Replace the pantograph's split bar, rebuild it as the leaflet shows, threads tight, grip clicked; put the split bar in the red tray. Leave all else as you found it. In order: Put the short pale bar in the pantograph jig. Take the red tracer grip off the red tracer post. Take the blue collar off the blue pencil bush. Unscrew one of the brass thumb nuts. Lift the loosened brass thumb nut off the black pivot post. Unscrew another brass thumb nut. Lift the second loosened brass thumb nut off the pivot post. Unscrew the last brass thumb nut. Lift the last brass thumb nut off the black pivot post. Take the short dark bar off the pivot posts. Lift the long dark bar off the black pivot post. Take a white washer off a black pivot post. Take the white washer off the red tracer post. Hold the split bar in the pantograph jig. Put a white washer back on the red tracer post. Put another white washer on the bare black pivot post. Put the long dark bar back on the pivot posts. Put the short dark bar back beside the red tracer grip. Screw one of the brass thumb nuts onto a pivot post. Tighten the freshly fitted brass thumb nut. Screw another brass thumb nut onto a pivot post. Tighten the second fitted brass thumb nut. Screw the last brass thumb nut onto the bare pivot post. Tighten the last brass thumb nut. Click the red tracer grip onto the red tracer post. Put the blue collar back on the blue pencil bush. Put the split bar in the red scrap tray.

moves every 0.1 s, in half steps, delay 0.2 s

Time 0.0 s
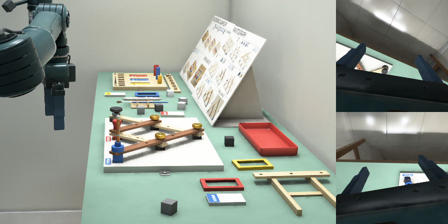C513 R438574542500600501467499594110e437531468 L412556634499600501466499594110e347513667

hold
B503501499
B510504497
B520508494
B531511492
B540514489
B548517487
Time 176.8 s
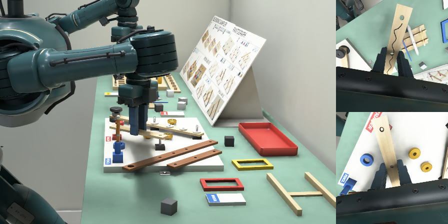C513 R481597599500600500558500582025e492534525 L467572704499600501556500583024e404547731

R500510500
R500510500
R500510500
R500510500
R500510500
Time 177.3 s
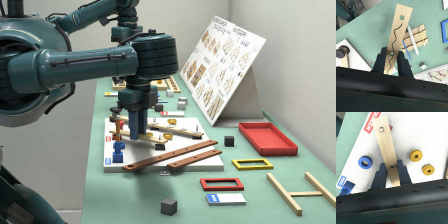C513 R481600599500600500558500582025e492536525 L467572704499600501556500583024e404547731

hold
hold
R500502500500500500510
R500502500500500500508
hold
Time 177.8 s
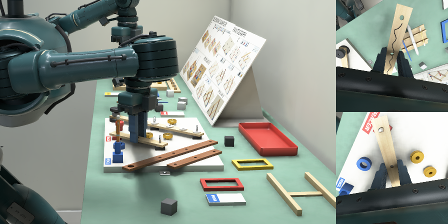C513 R481601599500600500558500582025e493537526 L467572704499600501556500583024e404547731

hold
R499496498
R500480500
R503460503500504500500
R512442514500532500500
R523436527500562500500e494456524
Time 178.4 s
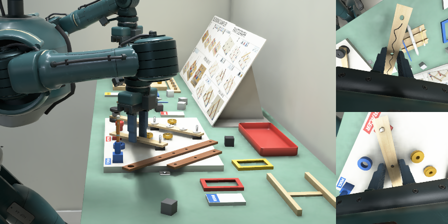C513 R481600599500600501558500582033e492536525 L467572704499600501556500583024e404547731

R535456544499584498500e497460542
R542484556499596498500e500478555
R546500560500602500500e501490560
R546502560500604500500e499492561
R546500560502602499500e496492564
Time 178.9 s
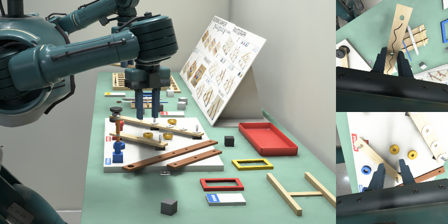C513 R488588608500600500593500536033e492527534 L467572704499600501556500583024e404547731

R546500560502596499500
R539502551502572499500
R528500539502546499500
R514500520502522499500
R505500506500508500500
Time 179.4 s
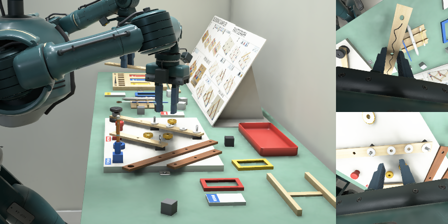C513 R500588624499600500587500451033e491526550 L467572705499600501556500583024e404547731

hold
hold
R500512500
R500526500
R498540501
